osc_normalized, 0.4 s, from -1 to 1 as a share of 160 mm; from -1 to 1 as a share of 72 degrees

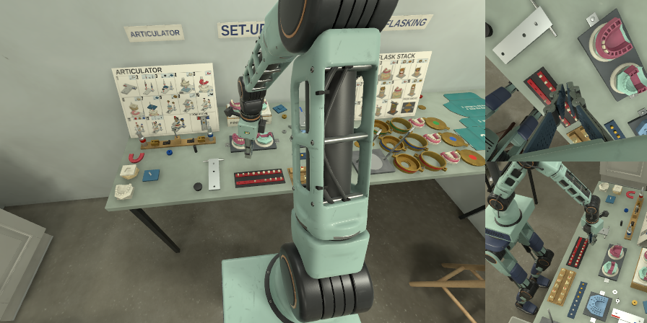R 488 48 89, 0 0 -100, 94 -35 0, 7. Base. Camera -6 127 674, 61 -7 -79, -11 -99 0

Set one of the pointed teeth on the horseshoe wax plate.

[0.550, 0.188, 0.006, -0.001, 0.004, -0.299, 0.88, 0.000, 0.000, 0.000]
